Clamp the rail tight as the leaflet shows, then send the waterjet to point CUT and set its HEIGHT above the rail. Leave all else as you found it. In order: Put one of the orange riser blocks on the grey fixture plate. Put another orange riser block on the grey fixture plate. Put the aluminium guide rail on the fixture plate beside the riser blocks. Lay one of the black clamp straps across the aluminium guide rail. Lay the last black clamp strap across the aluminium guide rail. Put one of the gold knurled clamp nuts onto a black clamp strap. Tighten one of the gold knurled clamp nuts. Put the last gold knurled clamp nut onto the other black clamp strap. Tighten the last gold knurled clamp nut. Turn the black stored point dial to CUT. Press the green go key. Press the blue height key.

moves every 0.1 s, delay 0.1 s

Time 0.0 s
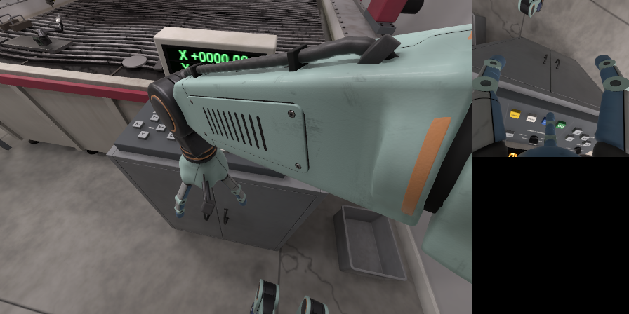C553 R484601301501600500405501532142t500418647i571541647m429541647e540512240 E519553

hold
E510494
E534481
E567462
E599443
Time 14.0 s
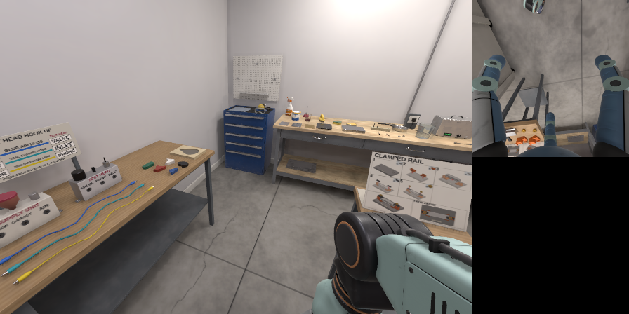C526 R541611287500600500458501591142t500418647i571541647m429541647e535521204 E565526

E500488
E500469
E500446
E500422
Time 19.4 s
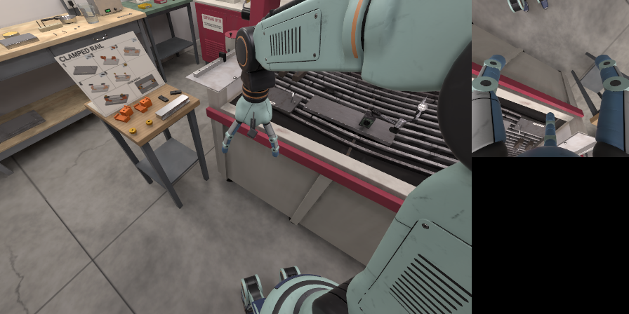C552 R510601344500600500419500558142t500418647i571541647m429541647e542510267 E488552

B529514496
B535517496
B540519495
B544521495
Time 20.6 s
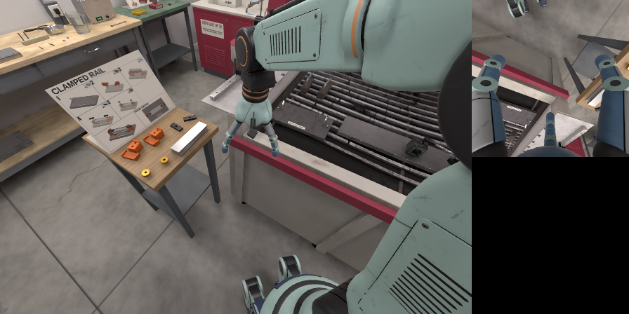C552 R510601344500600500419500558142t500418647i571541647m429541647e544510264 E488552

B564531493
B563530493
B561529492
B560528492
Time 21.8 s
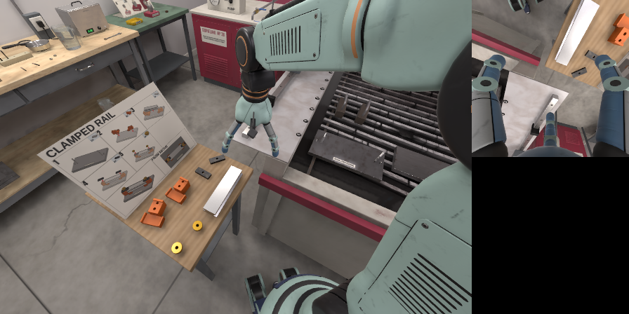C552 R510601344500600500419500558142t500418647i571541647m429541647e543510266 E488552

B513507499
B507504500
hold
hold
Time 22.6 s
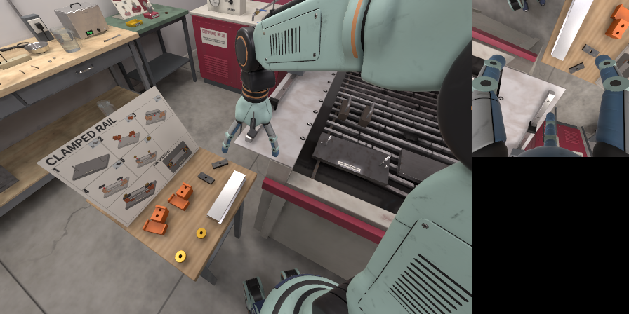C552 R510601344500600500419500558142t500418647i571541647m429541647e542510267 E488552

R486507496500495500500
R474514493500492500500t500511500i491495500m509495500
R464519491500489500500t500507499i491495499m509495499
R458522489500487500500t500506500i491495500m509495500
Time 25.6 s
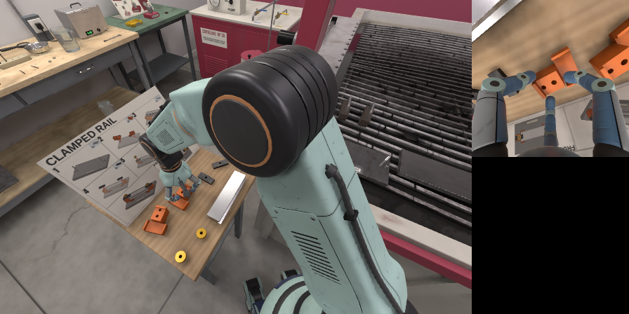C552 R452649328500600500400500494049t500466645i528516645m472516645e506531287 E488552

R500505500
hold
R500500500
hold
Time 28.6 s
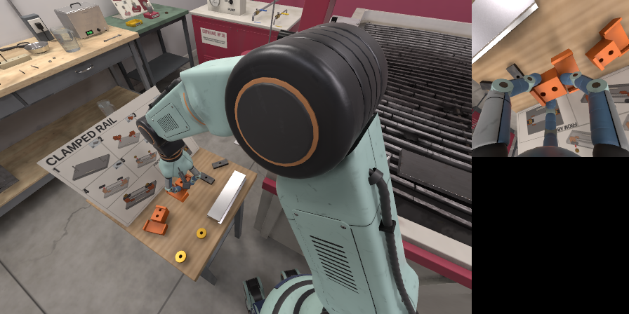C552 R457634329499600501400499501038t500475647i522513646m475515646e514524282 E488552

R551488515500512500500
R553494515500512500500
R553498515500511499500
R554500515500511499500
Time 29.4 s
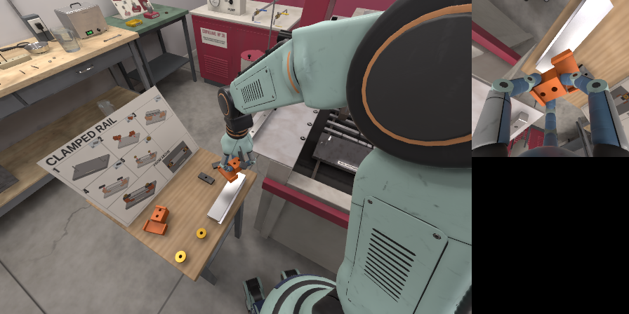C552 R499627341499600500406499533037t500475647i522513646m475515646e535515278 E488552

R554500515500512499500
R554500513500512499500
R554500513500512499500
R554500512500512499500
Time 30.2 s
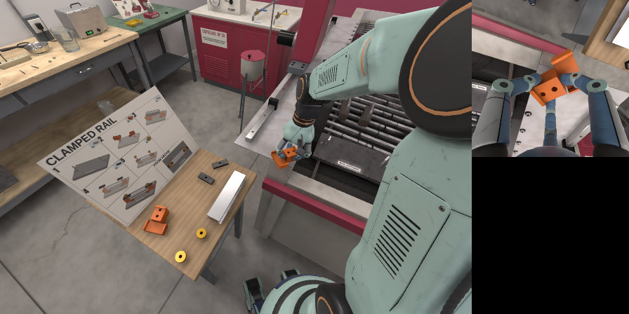C552 R550628353499600500425499566037t500475647i522513646m475515646e548515281 E488552

R556500510500512499500
R556500509500512499500
R555501509500512499500
R555500508500512499500
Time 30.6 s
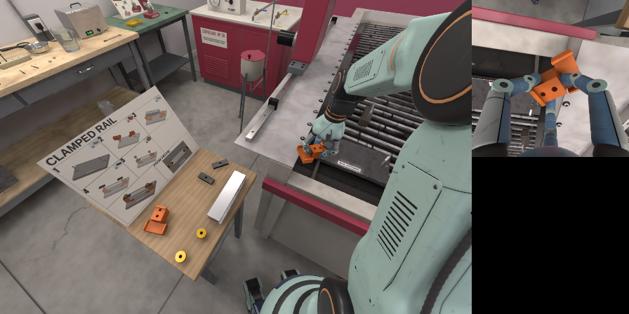C552 R574627357499600500438499579037t500475647i522513646m475515646e555518286 E488552

R555500507500512499500
R556500507500512499500
R555501506500512499500
R556501506500512499500
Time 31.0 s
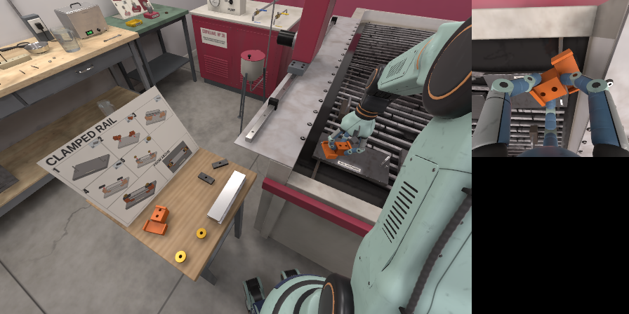C552 R598627360499600500454500589037t500475647i522513646m475515646e564522292 E488552

R555500505500512499500
R555500505500513499500
R555500506501513499500
R555500506501512499500i492496497
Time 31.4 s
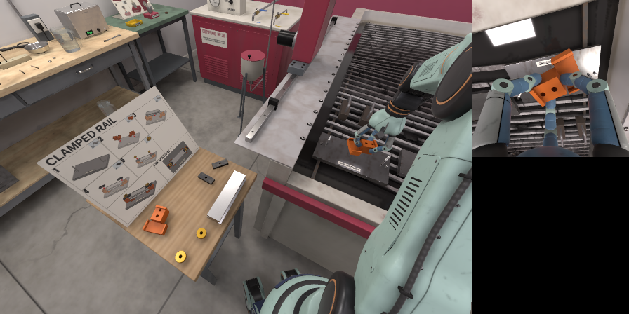C552 R622628362499600499471500596037t500475647i522513646m475515646e577530297 E488552

R554501505500512499500
R552504505500512499500
R547508504500511499500
R529514503501508500500
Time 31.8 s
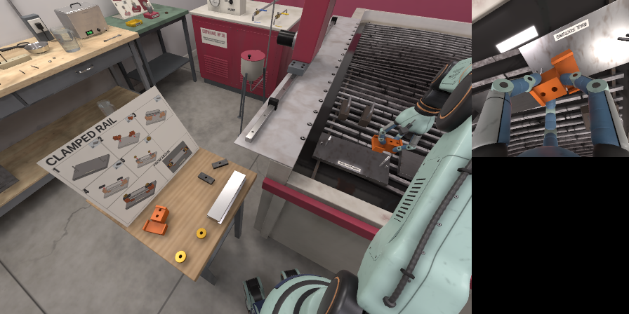C552 R646628364500600500489500599037t500475647i522513646m475515646e590541302 E488552

R511516501501505500500
R501510500
hold
R500500500500500499500
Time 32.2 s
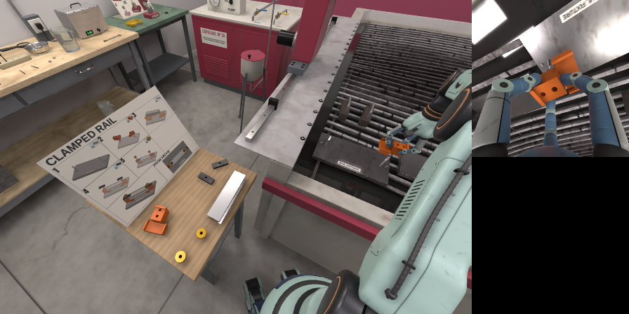C552 R654634365499600500498500600037t500475647i522513646m475515646e596548304 E488552

hold
hold
hold
hold
R500505495
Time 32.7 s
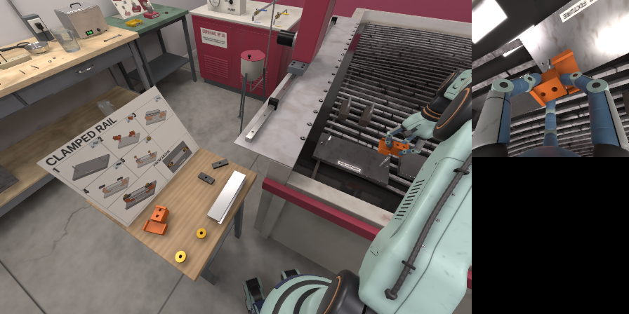C552 R654634365500600500498500600037t500475647i522513646m475515646e596547304 E488552

R500510491500501499500
R500511493
R500509497
R500508499
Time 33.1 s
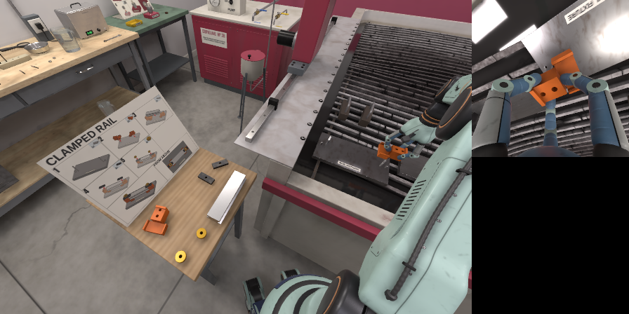C552 R654638362501600500499500600037t500475647i522513646m475515646e596546303 E488552

R500506500
R500503500
hold
hold
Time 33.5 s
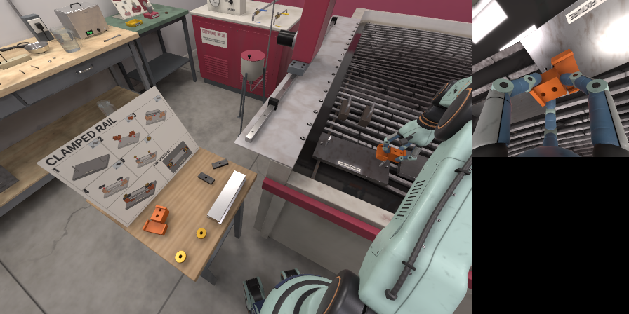C552 R654640362501600500499500600037t500475647i522513646m475515646e596547304 E488552

hold
Rt500509496i493496498m512493495
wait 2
R500504500499500500500
R500510500
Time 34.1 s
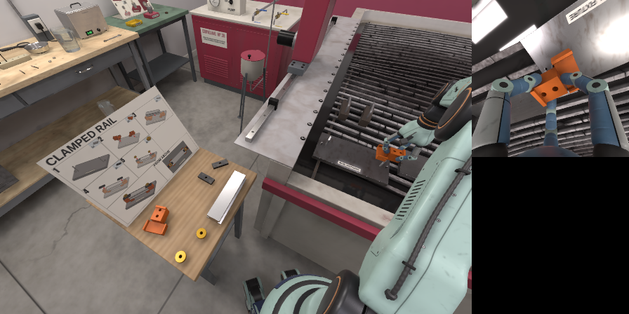C552 R654640362501600500499500600037t500476646i523514646m476516646e596547304 E488552

R500517500
R500520500t500508497i491495496m510491495
R500520500
R500517500
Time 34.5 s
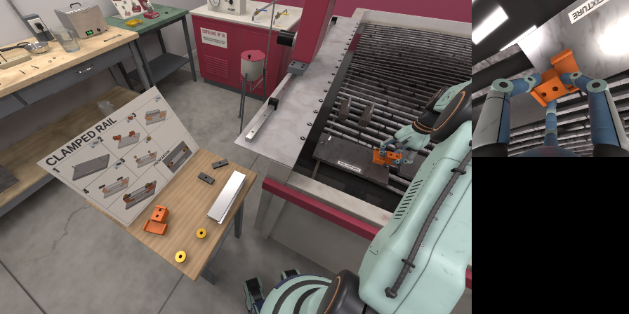C552 R654647362501600499499501600037t500476646i522513646m476516646e597550305 E488552

R500513500
R500511500i492496497
R500510500
R500509500
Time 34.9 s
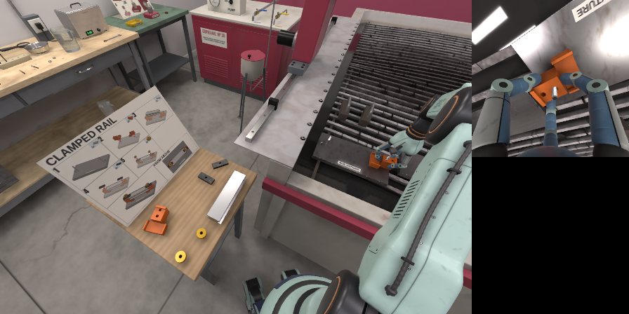C552 R654653362501600499499501600037t500475646i522513646m476515646e598553307 E488552

hold
hold
R500501500
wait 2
Rt500505498i496498499m506496498
Rt500499500i499500500m501500500
Rt500498500i502501500m498501500
Rt500496500i504502500m497502500
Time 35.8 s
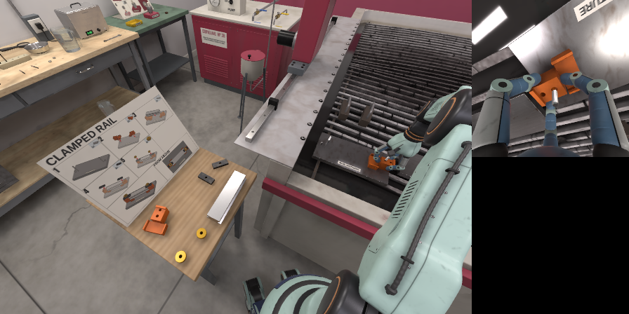C552 R654655362501600499499501600039t500474646i522513646m475516646e599553307 E488552

Rt500492500i507504500m494503500
Rt500492500m493503500
Rm497501500
Rt500498500m500499500
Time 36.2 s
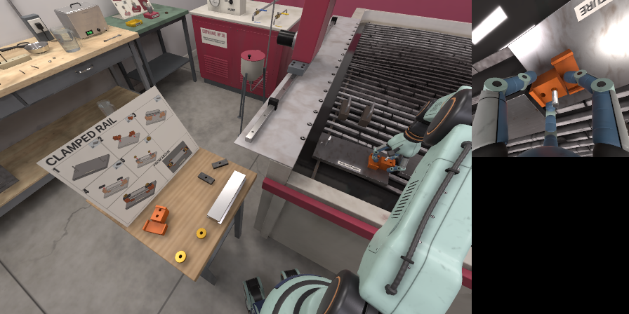C552 R654655362501600499499501600051t500467646i528516646m470518646e598554307 E488552

hold
Ri501500501
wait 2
R500492500t500493500i506503500m494503500
R500482500m494503501
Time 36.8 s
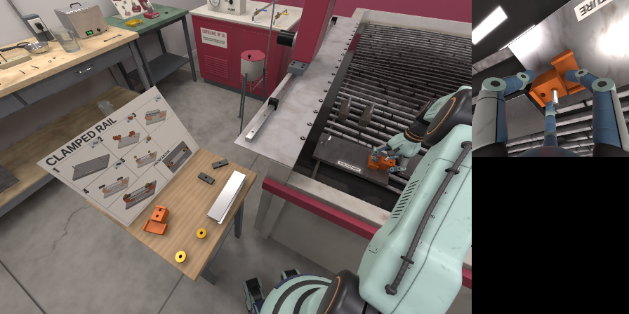C552 R654655362501600499499501600054t500465646i530518647m470518646e598553307 E488552

R499467500i505503500
R495458499
R481458499500501500500m499501500
R465467498
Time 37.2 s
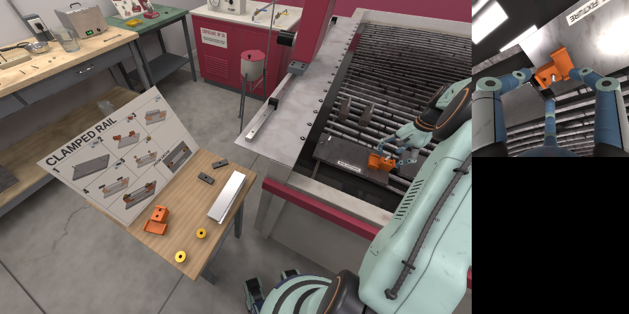C552 R653643362501600499499501600067t500458646i536520647m464520647e596547304 E488552

R454479498499501500500
R449488497499502501500
R447495497500502501500
R447499497
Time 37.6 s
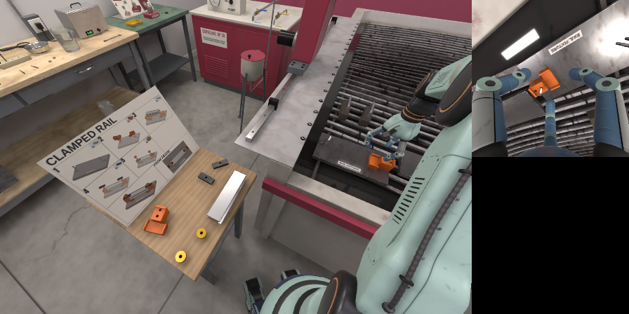C552 R632632361501600499501501600068t500458646i536521647m464521647e583534300 E488552

R446500497500501501500
R446500497
R447500497499502501500
R447500497
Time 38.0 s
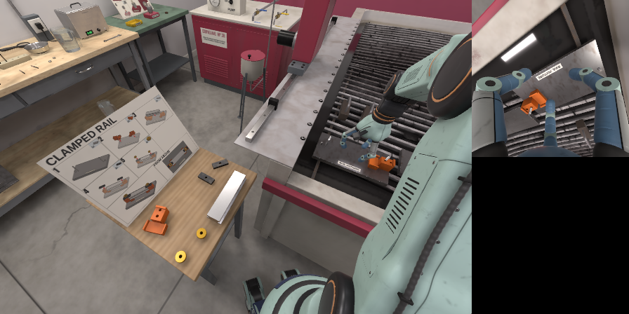C552 R608632360501600499503500600068t500458646i536521647m464521647e571526295 E488552

R447500496500501501500
R447499496500501501500
R447499495500502501500
R448500494
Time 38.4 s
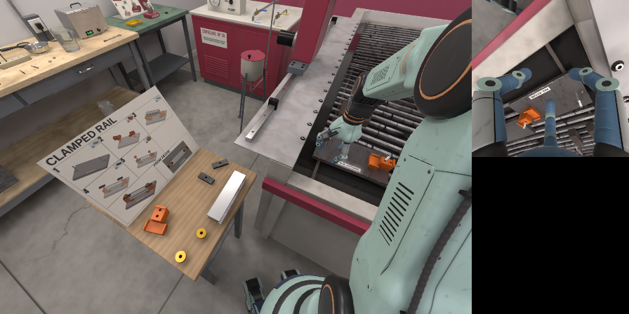C552 R588632358501600499505501600068t500458646i536521647m464521647e560521291 E488552

R447500492500501501500
R447500491500501501500
R448500490500501501500
R448500490500502501500
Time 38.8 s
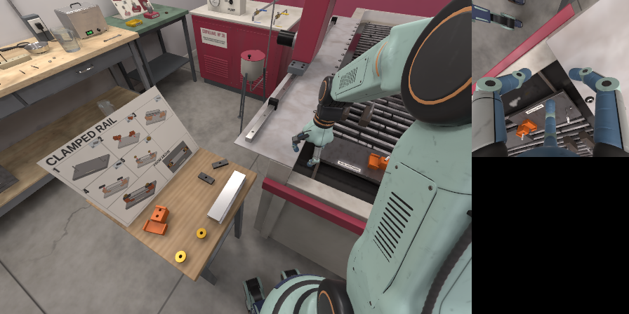C552 R565632355501600500507500600068t500458646i536521647m464521647e552518286 E488552

R449500489
R448500487500501501500
R448499486500501501500
R449500485499501501500
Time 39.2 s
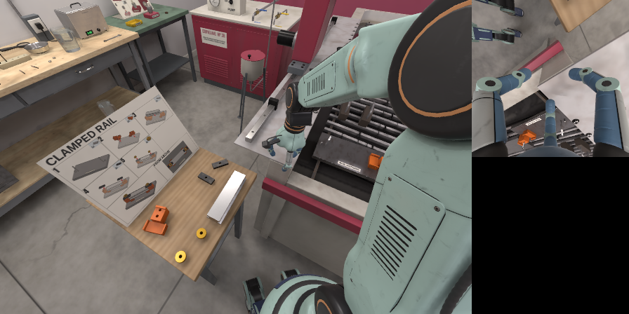C552 R539632349501600500509500600068t500458646i536521647m464521647e545515281 E488552

R450500485499502501500
R450500484
R449500482500501501500
R450500482
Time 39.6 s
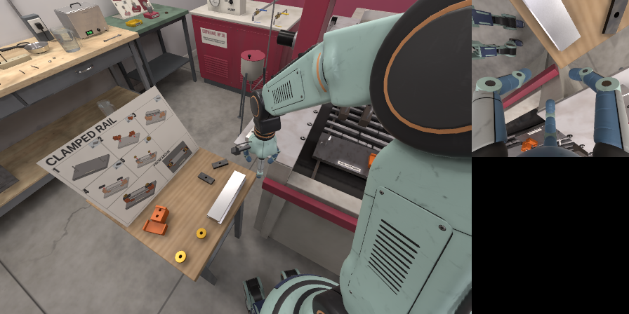C552 R517632342501600499512500599068t500458646i536521647m464521647e540515278 E488552

R451500481500501501500
R451500480500502501500
R451499479
R451499479500501501500
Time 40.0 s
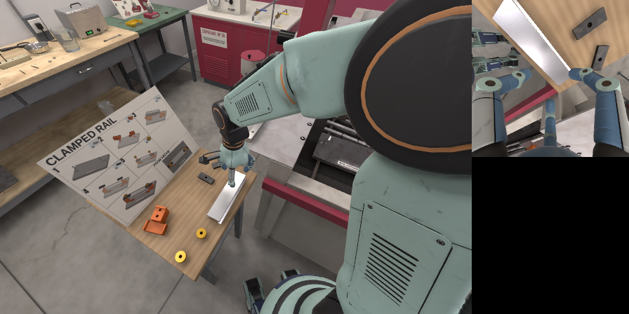C552 R495632334501600500514500599068t500458646i536521647m464521647e534515277 E488552

R451500478
R452501478499501501500
R452500478499502501500
R452500478
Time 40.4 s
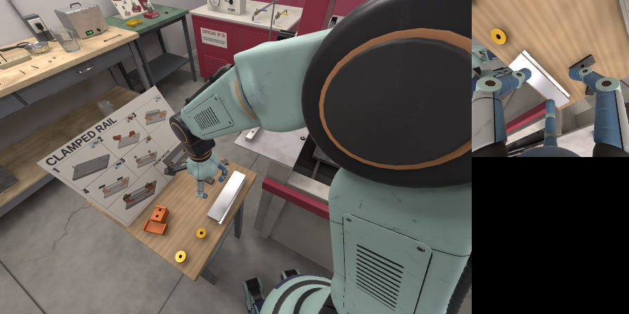C552 R477632325501600500515500599068t500458646i536521647m464521647e526517276 E488552

R452500478500501501500
R452500478
R452501478500501501500
R454503479
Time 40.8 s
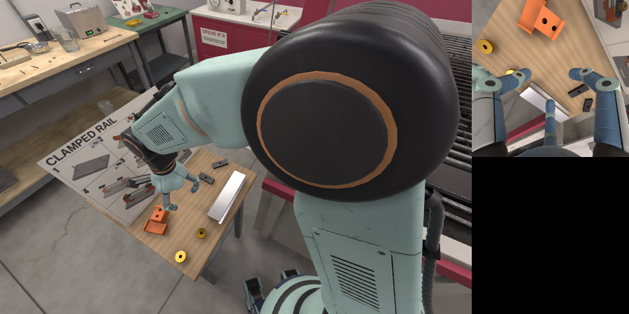C552 R453631314501600500517499599068t500458646i536521647m464521647e516520276 E488552

R459509482499501501500
R466515485499502501500
R479519491
R493518497
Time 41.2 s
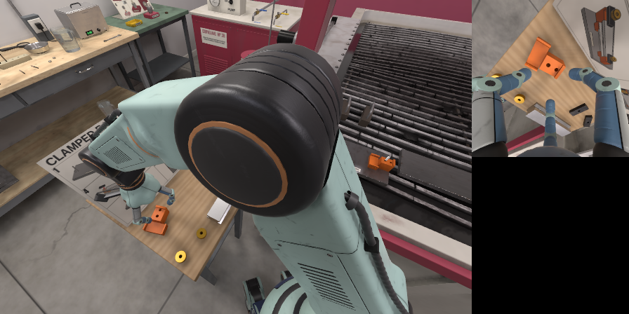C552 R437635307501600500519500598068t500458646i536521647m464521647e504526276 E488552

R500511500
hold
hold
hold
hold
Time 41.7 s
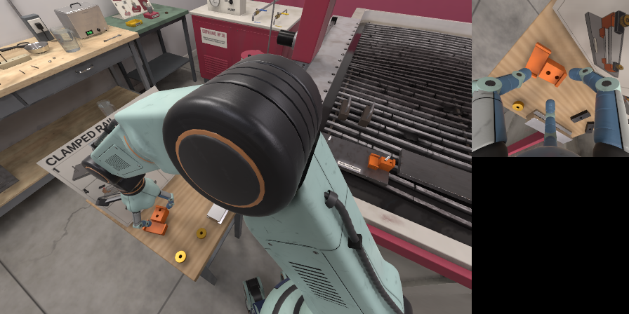C552 R436640306500600500519500598068t500458646i536521647m464521647e501528277 E488552

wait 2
R499506500t500505500i496498500m504498500
R498513500500501500500
R498521500t500501500i499499500m501499500
R499525500500501500500t500504500i494497499m506496499
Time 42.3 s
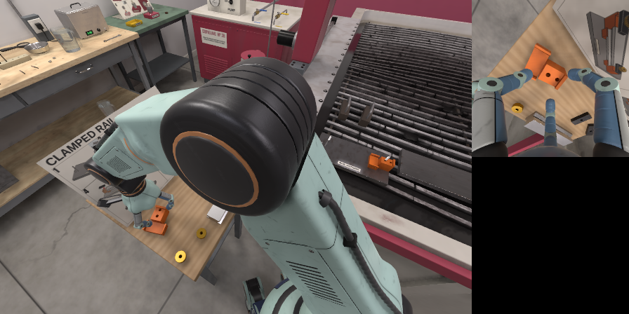C552 R435643306500600500520500598062t500461646i534519647m466520647e500530277 E488552

R500521500t500500501i499500500m501499500
R500513500t500504500i495497499m505497499
R500506500t500499500i501501500m499501500
hold
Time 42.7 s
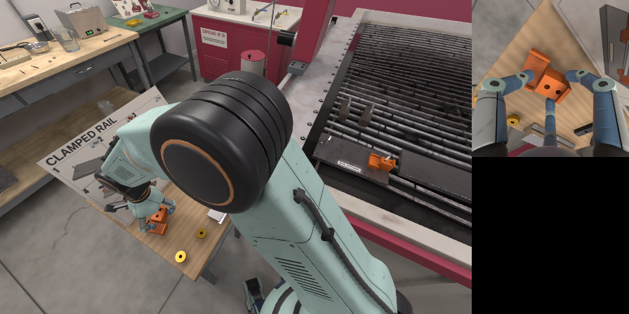C552 R435651306500600500521500598057t500463647i531518646m469518646e496533279 E488552

Rt500499500
hold
Rt500505500i496497500m504498500
hold
Rt500505500
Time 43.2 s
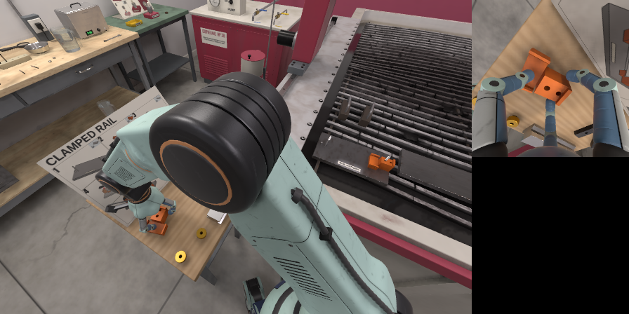C552 R435652306500600500521500598057t500464647i531518646m469518646e496533279 E488552

Rt500505500i496498500m504498500
Rt500505500i496498500m504498500
Rt500505500i496498500m504498500
Rt500505500i496498500m504498500
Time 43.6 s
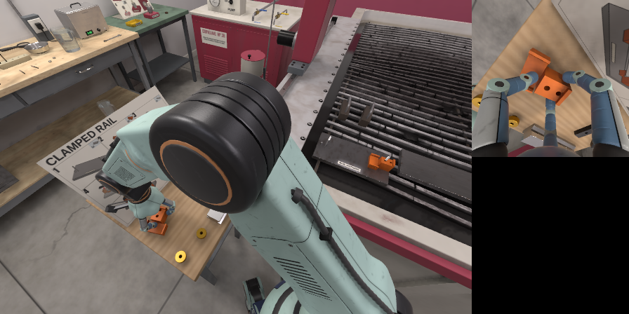C552 R435652306500600500521500598044t500470647i526515646m474516646e496533279 E488552

Rt500505500i501500500m499500500
Rt500502500i501500500m499500500
Rt500503499i495497499m505497499
Rt500505498i491495497m509495497
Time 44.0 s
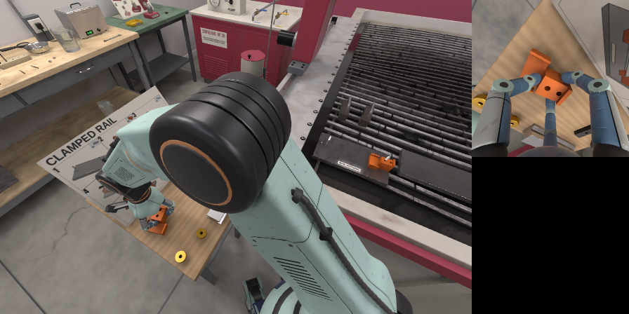C552 R435652306500600500521500598040t500474647i525514647m474515647e496533279 E488552

Rt500508496i488493495m512493495
Rm511494496
Rt500507497
Ri490495496
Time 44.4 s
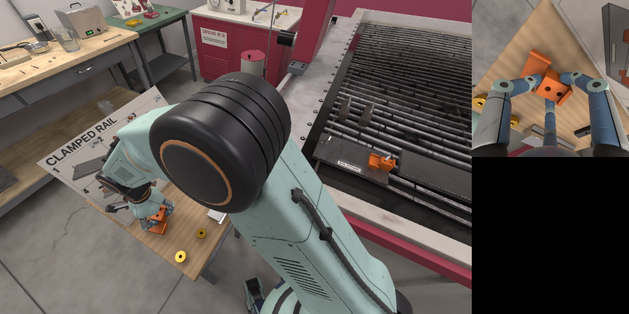C552 R435652306500600500521500598036t500477646i523513646m476513646e496533279 E488552

hold
hold
R500491500
R501481500
R504467501500499500500
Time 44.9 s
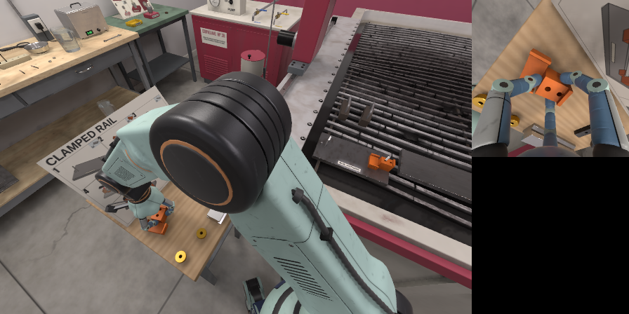C552 R435652306500600500521500598036t500477646i523513646m476513646e497533279 E488552

R509457504500497500500
R521458512500494500500
R534468519500492500500
R542480523500491500500
